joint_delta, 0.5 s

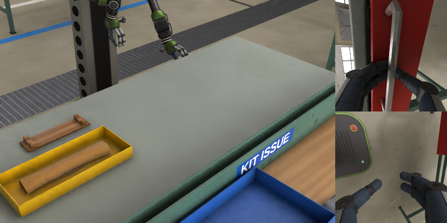R joints -48 -29 105 14 -88 48, 215 -93 794, 37 -2 -93, 93 -3 37, 33, tips 0 -26 145, 12 24 146, -12 24 146. L joints -21 -1 53 -23 -24 37, 523 116 732, 94 -4 -34, -34 2 -94, 5, tips 0 11 145, 12 -11 147, -12 -12 147. Torso joints 750. Base. Camera 1860 -1442 1724, -57 61 -54, 72 69 2

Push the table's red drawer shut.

R501500501500499499501t500500500i500499500m500500500 L500501501503498497500t500500500i500500501m500500501 T489 B500500500
